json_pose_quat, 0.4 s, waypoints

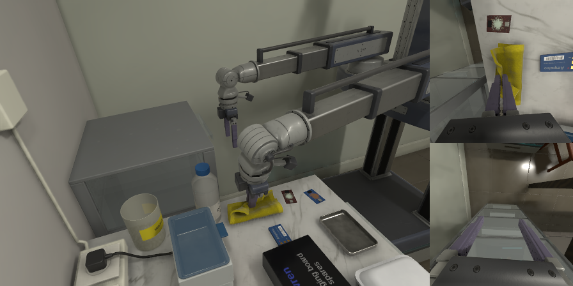R 699 -60 764, 0 0 -100, 0 100 0, 80. L 755 290 776, -5 -32 -94, -1 95 -32, 4. Camera 926 761 1267, -17 -84 -52, -96 25 -9
{"right": {"position": [0.699, -0.060, 0.764], "rotation": [0.001, 0.000, -1.000, 0.000], "gripper": 0.080}, "left": {"position": [0.755, 0.290, 0.776], "rotation": [0.026, -0.001, -0.986, 0.164], "gripper": 0.004}}

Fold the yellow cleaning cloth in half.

{"right": {"position": [0.699, -0.059, 0.764]}, "left": {"position": [0.752, 0.290, 0.776], "rotation": [-0.080, 0.001, -0.986, 0.144], "gripper": 0.005}}
